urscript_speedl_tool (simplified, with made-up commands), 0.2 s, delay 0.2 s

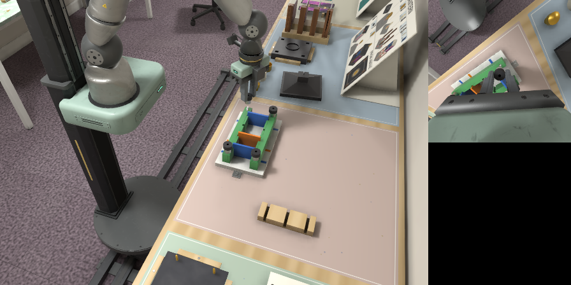R 93 646 852, 0 100 0, 77 0 64, 25. Camera 754, -1 71 71, 100 2 0

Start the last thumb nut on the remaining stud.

speedl(in_tool([0.001, 0.001, 0.017, 0.00, 0.00, 0.00]), a=5)
rq_move(255)
